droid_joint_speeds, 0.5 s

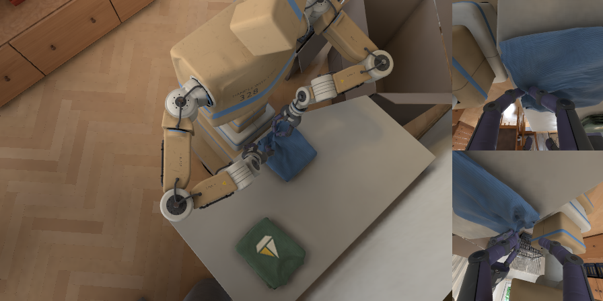R joints 87 47 -93 130 -54 13 -44, 238 -109 820, -26 57 -78, -80 -58 -15, 36, tips 0 -27 146, 0 26 146. L joints 78 14 -92 127 -68 -22 11, 227 2 762, -3 -44 -90, 100 -8 0, 3, tips 0 10 145, 0 -10 146. Torso joints 390. Base. Camera 419 -417 1941, -22 17 -96, 65 76 -2

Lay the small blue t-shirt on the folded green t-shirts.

[0.00, -0.01, 0.00, -0.01, -0.01, 0.01, 0.00, 0.71, 0.000, -0.002, 0.000, 0.000, 0.000, 0.000, 0.01, 0.00, 0.01, 0.01, -0.01, 0.02, 0.01, 0.83, 0.000, 0.007, 0.000, 0.000, -0.008, -0.001, 0.000, 0.000, 0.000, 0.000]
